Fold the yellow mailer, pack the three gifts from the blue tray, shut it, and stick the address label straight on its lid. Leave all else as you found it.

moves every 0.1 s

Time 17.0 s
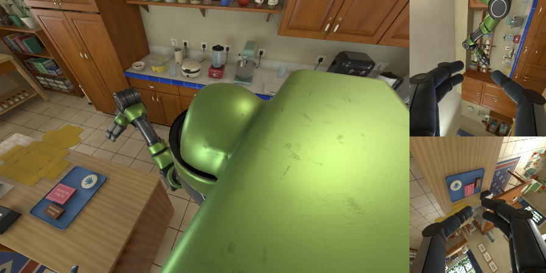C549 R396638370440571464492449414012t500485645i512514647m488514647e472645326 L399654249529467590510595531043t500531645i512470647m488470647e467660183 E428549

B500493507
hold
B500495501
B500488500
B500480500
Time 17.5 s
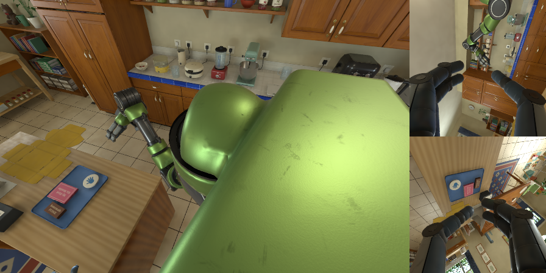C548 R396637371440572464492450414012t500485645i512514647m488514647e473645328 L400654250529467590510594532043t500531645i512470647m488470647e468660185 E428549

B500472500
B500464500
B500458500
B500452500
B500447500
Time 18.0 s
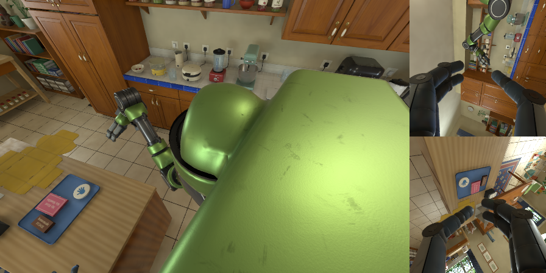C548 R396638370440571464492449414012t500485645i512514647m488514647e472645327 L399654249529467590510594531043t500531645i512470647m488470647e467660184 E428549

B500444500
B500441500
B500439500
B500438500
B500438500
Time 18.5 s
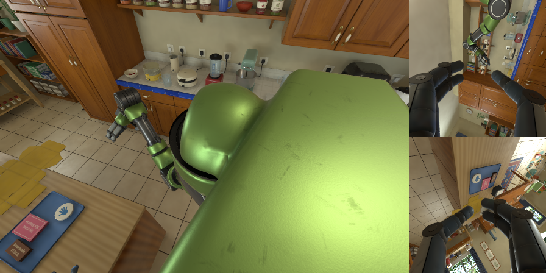C548 R396638370440571464492449414012t500485645i512514647m488514647e472645326 L399654249529467590510594531043t500531645i512470647m488470647e467660184 E428549

B500439501
B500442501
B500445500
B500449499
B500455500
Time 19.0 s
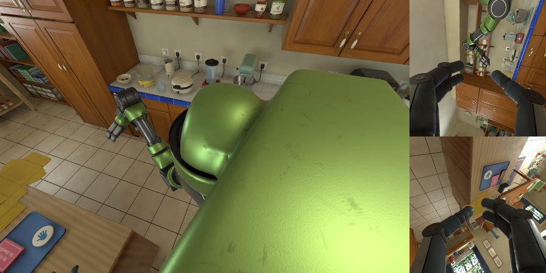C549 R396638370440571464492449414012t500485645i512514647m488514647e472645325 L399654249529467590510595531043t500531645i512470647m488470647e467660183 E428549

B500461500
B500468500
B500475500
B500483500
B500491500
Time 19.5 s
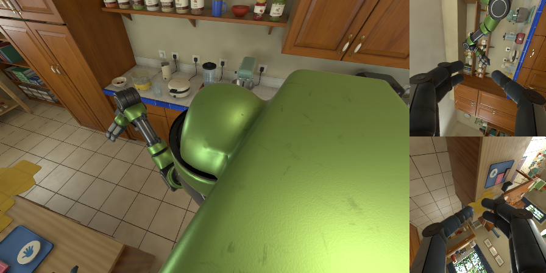C549 R395638369440571464492449414012t500485645i512514647m488514647e472645325 L399654248529467590510595531043t500531645i512470647m488470647e467660182 E428549

B500497501
B500496505
B500492509
B500487514
B500482519
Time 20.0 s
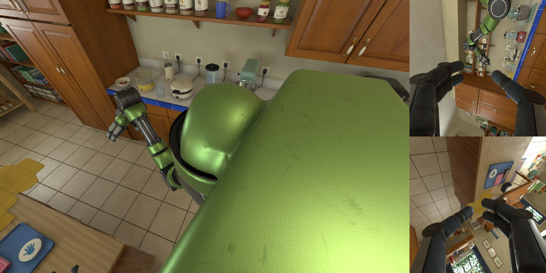C548 R396637371440572464492450414012t500485645i512514647m488514647e473645328 L400654250529467590510594531043t500531645i512470647m488470647e468660185 E428549

B501477524
B501473528
B501470533
B501466538
B501462542
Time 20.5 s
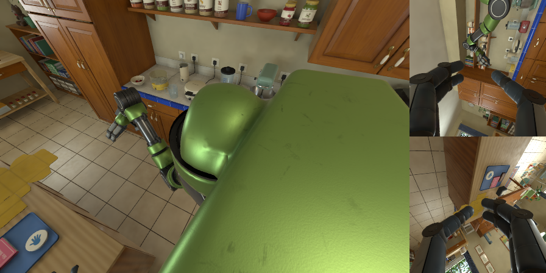C548 R396638370440571464492449414012t500485645i512514647m488514647e472645327 L399654249529467590510594531043t500531645i512470647m488470647e467660184 E428549

B502459545
B502455549
B502451552
B502448556
B503446559
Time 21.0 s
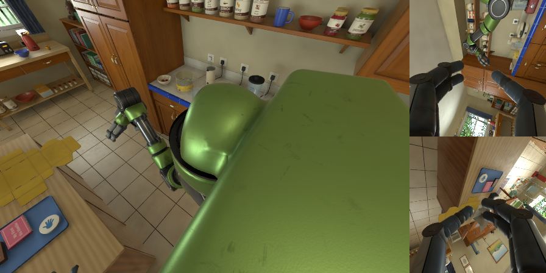C548 R395638370440571464492450414012t500485645i512514647m488514647e472645327 L399654249529467590510594531043t500531645i512470647m488470647e467660184 E428549

B504444562
B504442564
B504439566
B504437568
B504436569
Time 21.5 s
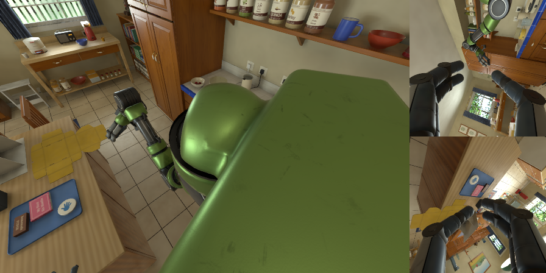C548 R395638370440571464492450414012t500485645i512514647m488514647e472645327 L399654250529467590510594531043t500531645i512470647m488470647e467660184 E428549

B504436570
B504435571
B504434572
B504433572
B505434572
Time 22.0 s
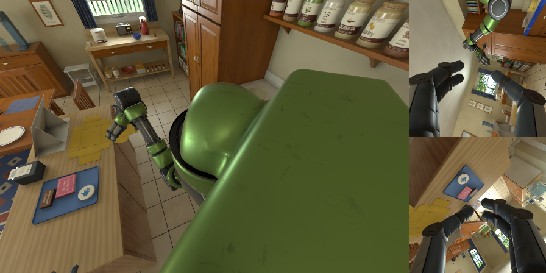C548 R395638370440571464492449414012t500485645i512514647m488514647e472645327 L399654249529467590510594531043t500531645i512470647m488470647e466660184 E428549

B505435572
B504435571
B504436569
B504438568
B504439566
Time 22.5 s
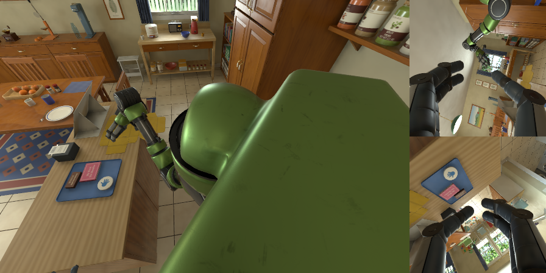C549 R395638370440571464492449414012t500485645i512514647m488514647e472645326 L399654249529467590510595531043t500531645i512470647m488470647e466660183 E428549

B503441564
B503444562
B503446559
B503449556
B502452552
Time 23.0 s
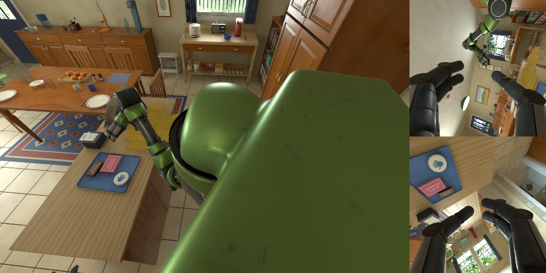C549 R395638370440571464492449414012t500485645i512514647m488514647e472645326 L399654249529467590510595531043t500531645i512470647m488470647e467660183 E428549

B502455549
B502458545
B501462541
B501466537
B501470533
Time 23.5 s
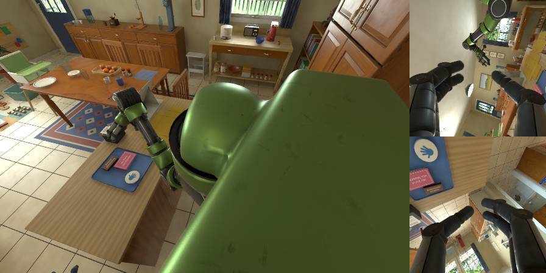C549 R395638370440571464492449414012t500485645i512514647m488514647e472645326 L399654249529467590510595531043t500531645i512470647m488470647e467660183 E428549

B501474529
B500478524
B500482519
B500487514
B500492509
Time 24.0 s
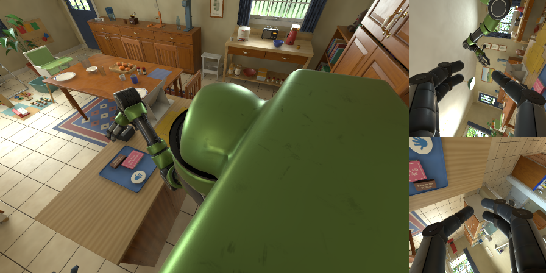C549 R396638370440571464492449414012t500485645i512514647m488514647e472645326 L399654249529467590510595531043t500531645i512470647m488470647e467660183 E428549

B500496505
B500497501
B500494500
B500489500
B500484500
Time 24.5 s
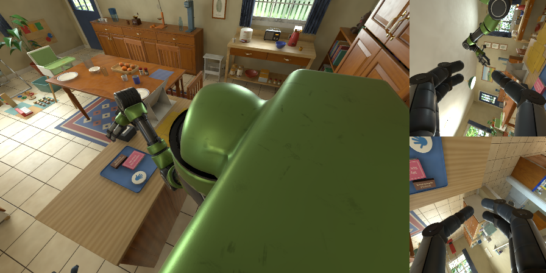C548 R396638371440572464492450414012t500485645i512514647m488514647e473645328 L400654250529467590510594531043t500531645i512470647m488470647e468660185 E428549

B500479500
B500474500
B500469500
B500464500
B500460500
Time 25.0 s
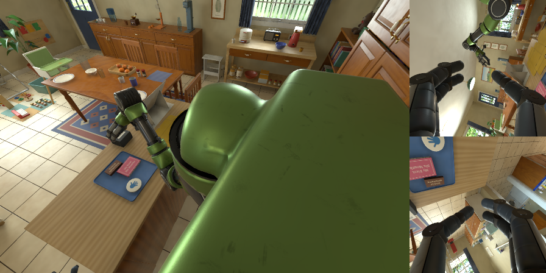C548 R396638370440571464492450414012t500485645i512514647m488514647e472645327 L399654249529467590510594531043t500531645i512470647m488470647e467660184 E428549

B500456500
B500453500
B500449500
B500446499
B500443500
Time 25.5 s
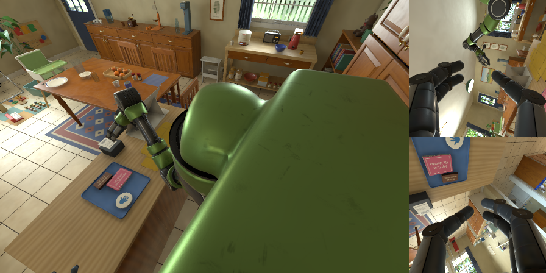C548 R396638370440571464492450414012t500485645i512514647m488514647e472645327 L399654249529467590510594531043t500531645i512470647m488470647e467660184 E428549

B500440500
B500438500
B500437500
B500436500
B500434500
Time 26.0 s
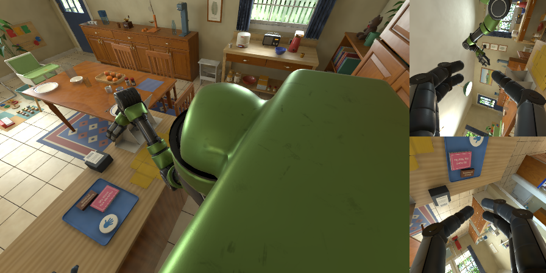C548 R396638370440571464492449414012t500485645i512514647m488514647e472645326 L399654249529467590510594531043t500531645i512470647m488470647e467660183 E428549

B500434500
B500434500
B500435500
B500435500
B500436500
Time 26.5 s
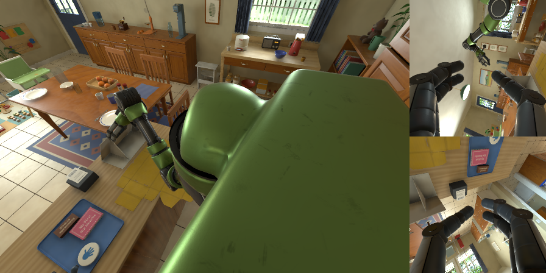C549 R396638370440571464492449414012t500485645i512514647m488514647e472645326 L399654249529467590510594531043t500531645i512470647m488470647e467660183 E428549

B500438500
B500440500
B500443500
B500445500
B500448500
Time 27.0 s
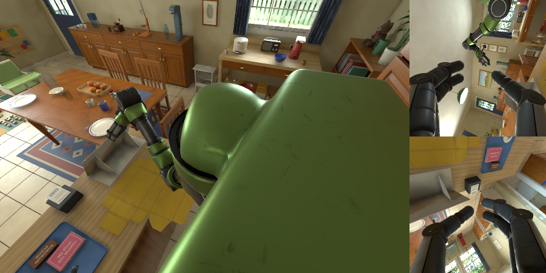C549 R396638370440571464492449414012t500485645i512514647m488514647e472645326 L399654249529467590510595531043t500531645i512470647m488470647e467660183 E428549

B500452500
B500456500
B500459500
B500463500
B500468500
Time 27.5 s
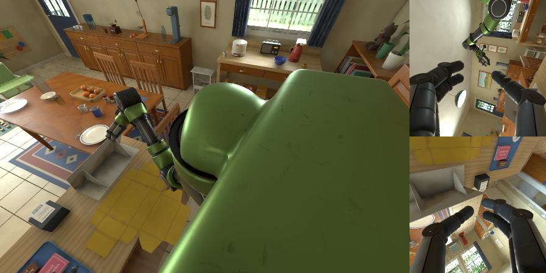C549 R396638370440571464492449414012t500485645i512514647m488514647e472645326 L399654249529467590510595531043t500531645i512470647m488470647e467660183 E428549

B500473500
B500478500
B500483500
B500488500
B500494500
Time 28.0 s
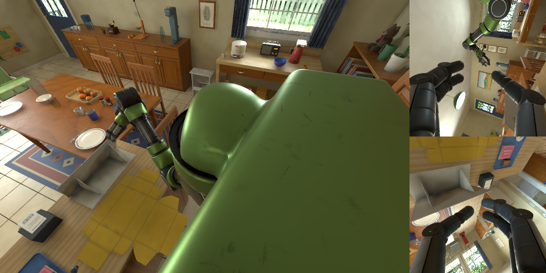C549 R395638370440571464492449414012t500485645i512514647m488514647e472645325 L399654249529467590510595531043t500531645i512470647m488470647e467660183 E428549

hold
hold
hold
hold
hold
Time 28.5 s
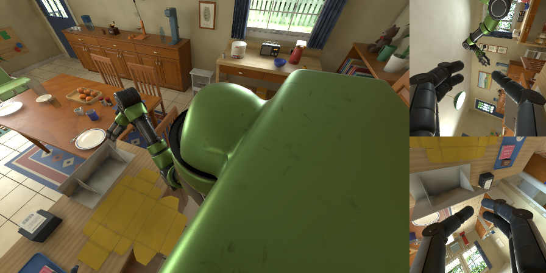C548 R396638370440571464492450414012t500485645i512514647m488514647e472645327 L399654249529467590510594531043t500531645i512470647m488470647e467660184 E428549

E501500
E513504
E539514
E573526
E604536
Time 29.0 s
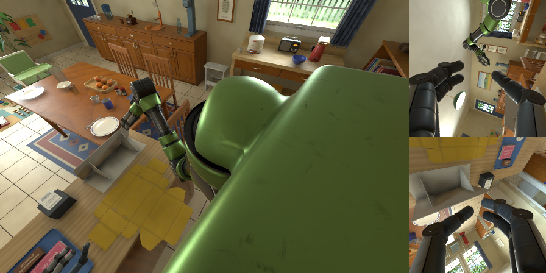C551 R416637384436571472480449416012t500485645i512514647m488514647e485644330 L403653264541467585514594529043t500531645i512470647m488470647e461659189 E436551

E623543
E628544
E617541
E591532
E556519
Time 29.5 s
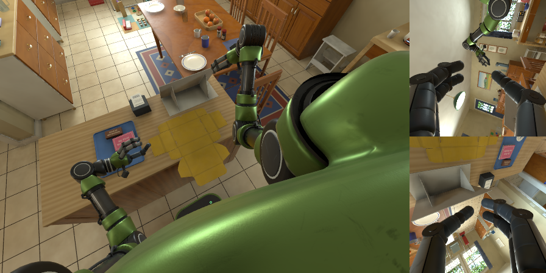C564 R522633409432571516434449444012t500485645i512514647m488514647e546640324 L440649319584467544529594515043t500531645i512470647m488470647e443656225 E473564

hold
hold
hold
hold
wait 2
B499500500
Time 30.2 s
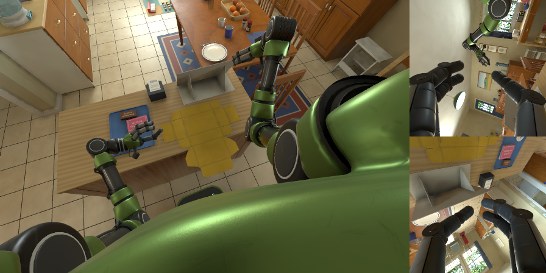C566 R538633406434571522429449451012t500485645i512514647m488514647e554640320 L448649325587467536530594512043t500531645i512470647m488470647e442655231 E478566

B491497497
B477492492
B465489488
B461488487
B467489489
